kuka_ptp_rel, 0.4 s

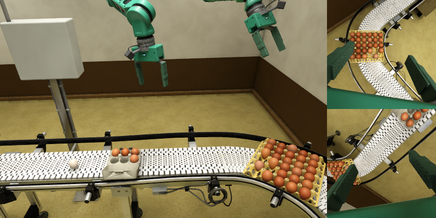R joints -26 -44 63 61 30 -88 -95, 324 -55 438, 7 12 -99, -56 -82 -14, 104. L joints 17 -34 -3 132 6 -69 -139, 328 387 547, 49 36 -79, 59 -81 0, 104. Torso joints 630. Base. Camera 1115 -31 775, -86 1 -50, 3 100 -3

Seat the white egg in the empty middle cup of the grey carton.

R: PTP_REL {A1 6.74, A2 -8.70, A3 0.05, A4 8.77, A5 -6.43, A6 2.59, A7 -5.95}
R: GRIP(58.3)
